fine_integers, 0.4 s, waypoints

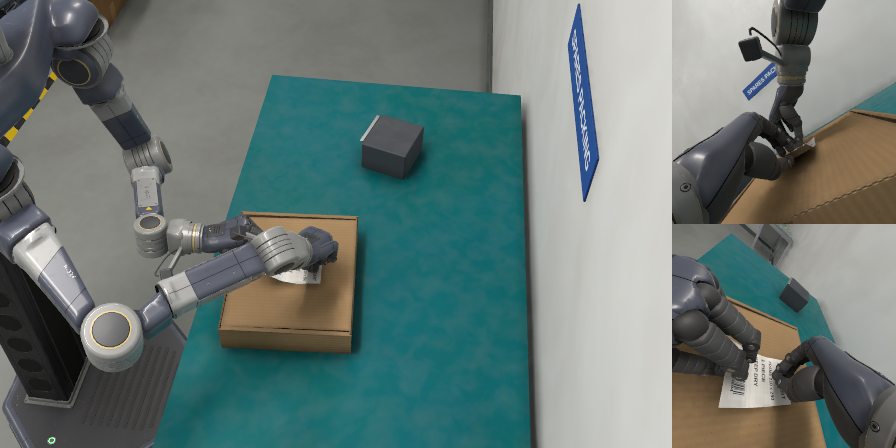R 574 -39 74, 6 10 -99, 36 93 12, 0, tips 17 45 122, 25 49 125, 8 48 124, -10 42 57, -22 42 52. L 491 -42 89, 78 6 -63, -62 -7 -78, 3, tips 15 -39 124, 24 -56 126, 7 -57 125, -10 -43 56, -22 -42 51. Base. Camera 754 -1046 1295, -9 68 -73, 99 13 0
57427,-3921,7434,5677,30453,1765,0,1654,4518,12243,2488,4883,12475,778,4769,12383,-1012,4243,5695,-2188,4180,5198,49114,-4218,8876,-17658,15989,-7870,280,1529,-3865,12431,2403,-5588,12578,672,-5702,12481,-978,-4305,5621,-2164,-4153,5078,0,0,0

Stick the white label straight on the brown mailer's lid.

57259,-3941,6847,5628,30495,1689,33,1878,6827,11166,2005,3727,11915,440,3833,11816,-994,4326,5545,-2146,4141,5055,49115,-4215,8888,-17663,15986,-7868,3042,1469,-2020,12345,2419,-6747,12582,673,-6587,12480,-973,-4062,6374,-2180,-4019,5591,11,-1,-1
